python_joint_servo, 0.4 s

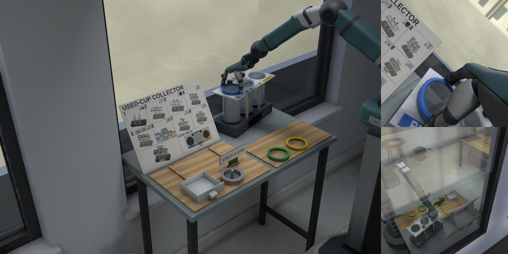R joints 81 50 81 11 6, 181 -687 223, 6 -3 -100, 7 -100 3, 90, tips 15 -6 124, 21 99 126, 4 97 125. Torso joints 734. Base. Camera 1557 540 1077, -58 -64 -50, -73 68 -3
arm.servo_j([1.422, 0.872, 1.406, 0.185, 0.099])
arm.gripper.move(0.090)
arm.move_thumb(0.015, -0.006, 0.124)
arm.move_index(0.021, 0.099, 0.126)
arm.move_middle(0.004, 0.097, 0.125)
torso.move(0.734)
base.move(0.000, 0.000, 0.000)

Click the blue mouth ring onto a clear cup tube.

arm.servo_j([1.422, 0.889, 1.400, 0.184, 0.097])
arm.gripper.move(0.076)
arm.move_thumb(0.015, 0.000, 0.125)
arm.move_index(0.021, 0.095, 0.127)
arm.move_middle(0.004, 0.096, 0.125)
torso.move(0.733)
